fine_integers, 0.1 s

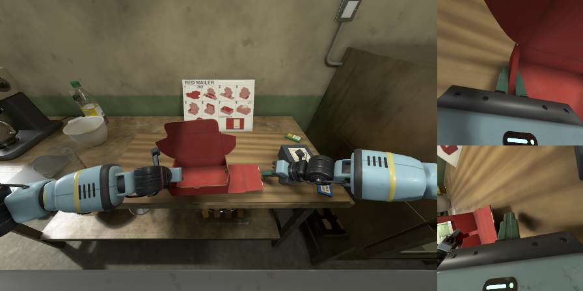R 502 -197 927, 46 55 -70, 0 -79 -62, 0. L 504 178 933, 68 -8 -73, 0 -99 10, 9. Base. Head 0 42. Camera 126 0 1427, 74 0 -67, 0 -100 0
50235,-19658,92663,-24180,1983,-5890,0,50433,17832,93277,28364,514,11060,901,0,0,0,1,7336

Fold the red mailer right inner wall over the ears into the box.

50241,-18076,92248,-24182,1980,-5885,0,50396,17881,93614,28068,671,10957,0,3,6,1,7,7335
